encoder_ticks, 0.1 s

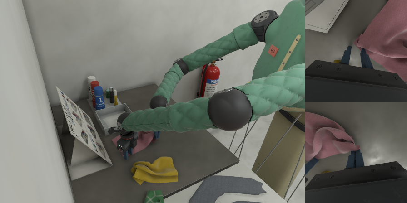R joints 48 28 -70 100 54 -94 -46, 706 -33 46, 0 0 -100, -94 -34 0, 3. L joints 86 18 -122 74 -85 56 -165, 868 51 19, 0 0 -100, -66 -75 0, 29. Torso joints 856. Base. Camera 915 818 838, -17 -82 -55, -98 18 3
2600,2370,1257,3189,2661,982,1522,3,3024,2252,659,2895,1080,2690,175,29,856,0,0,2048

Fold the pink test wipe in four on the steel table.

2599,2370,1257,3189,2661,982,1523,2,3024,2251,659,2894,1080,2690,175,29,856,0,0,2048
